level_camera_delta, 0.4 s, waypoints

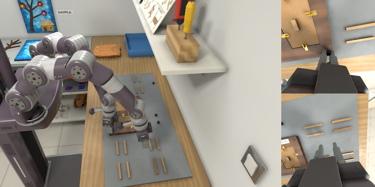R 43 804 633, 18 98 3, 16 0 -99, 32. L -134 871 768, 0 100 -1, -19 -1 -98, 14. Base. Camera 1709, 2 62 78, 100 -3 0

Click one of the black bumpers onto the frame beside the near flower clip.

R501500500 L501495500500500500486 B500500500
